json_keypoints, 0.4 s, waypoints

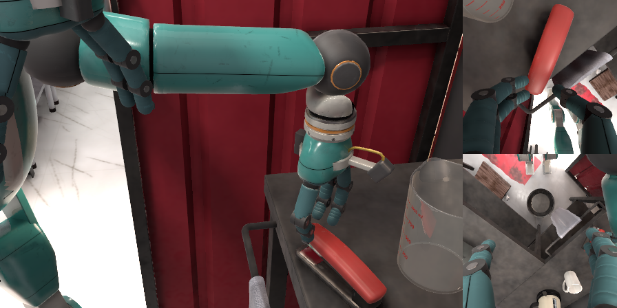R 436 -1 1122, 0 0 -100, 0 100 0, 126, tips 0 -75 146, 12 74 147, -12 74 147. L 548 270 881, 1 0 -100, 0 -100 0, 32, tips 0 27 146, 12 -24 147, -12 -22 146. Camera 755 -196 1330, -50 66 -56, 80 61 0
{"right": {"points": [436.4, -1.2, 1241.8, 436.3, -74.4, 1121.8, 436.1, 71.7, 1121.7], "thumb": [0.0, -74.9, 145.6], "index": [11.5, 73.6, 146.7], "middle": [-11.5, 73.6, 146.7]}, "left": {"points": [546.6, 269.4, 1001.2, 547.8, 243.6, 881.2, 547.7, 296.0, 881.3], "thumb": [0.0, 26.7, 145.7], "index": [11.5, -23.9, 147.3], "middle": [-11.5, -21.7, 146.3]}}

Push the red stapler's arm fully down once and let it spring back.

{"right": {"points": [435.0, -1.0, 1243.5, 435.2, -74.1, 1123.5, 434.9, 72.0, 1123.4]}, "left": {"points": [530.8, 283.1, 1096.3, 530.7, 217.4, 976.3, 530.7, 348.8, 976.4], "thumb": [0.0, 67.6, 145.7], "index": [11.5, -68.7, 146.3], "middle": [-11.5, -66.1, 146.8]}}
